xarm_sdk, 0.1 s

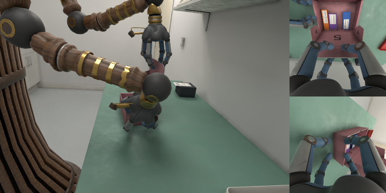R 563 -205 923, -8 70 -71, 62 59 52, 66, tips 0 -42 179, 41 0 179, 1 44 179, -42 0 178. L 654 -40 1121, 15 2 -99, -78 61 -11, 37, tips 0 28 179, 32 0 179, 0 -28 179, -30 0 179. Base. Camera 483 -849 1266, 15 92 -36, 99 -12 9
right.set_servo_cartesian([562.8, -204.6, 922.6, 143.8, -29.0, 153.3])
right.set_gripper_position(289)
right.move_thumb(0.0, -41.9, 178.9)
right.move_index(41.0, -0.4, 178.6)
right.move_middle(0.7, 44.2, 179.4)
right.move_ring(-41.7, -0.2, 178.4)
left.set_servo_cartesian([654.0, -40.2, 1120.6, -173.7, 6.1, -127.4])
left.set_gripper_position(160)
left.move_thumb(0.0, 28.2, 178.9)
left.move_index(31.9, 0.3, 178.7)
left.move_middle(0.4, -28.1, 179.3)
left.move_ring(-29.9, 0.0, 179.1)
base.move(0.0, 0.0, 0.0)

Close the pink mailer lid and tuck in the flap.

right.set_servo_cartesian([561.5, -204.1, 915.5, 145.9, -29.4, 152.1])
right.set_gripper_position(225)
right.move_index(42.0, 0.6, 178.6)
right.move_middle(-14.2, 31.2, 175.4)
right.move_ring(-41.8, -0.2, 178.4)
left.set_servo_cartesian([653.3, -40.8, 1119.8, -173.2, 6.9, -127.4])
left.set_gripper_position(119)
left.move_thumb(0.0, 23.2, 178.9)
left.move_index(26.9, 0.3, 178.7)
left.move_middle(0.4, -22.1, 179.3)
left.move_ring(-23.8, 0.0, 179.1)
base.move(0.0, -0.1, 0.0)
